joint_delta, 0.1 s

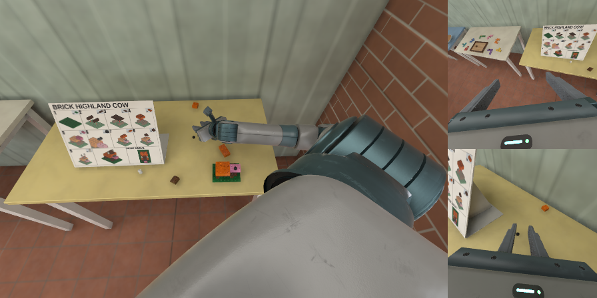R joints 8 51 -34 118 1 -57 -119, 611 -361 131, 81 -6 -59, -7 -100 0, 32. L joints 92 82 -45 139 91 -96 -142, 463 398 594, 68 -3 -73, -24 -95 -18, 128. Torso joints 805. Base. Head -43 55. Camera 106 -49 780, 42 -39 -82, -68 -73 0

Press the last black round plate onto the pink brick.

R557415479403494454495500 L501501501501501501500500 B500500500 E501500
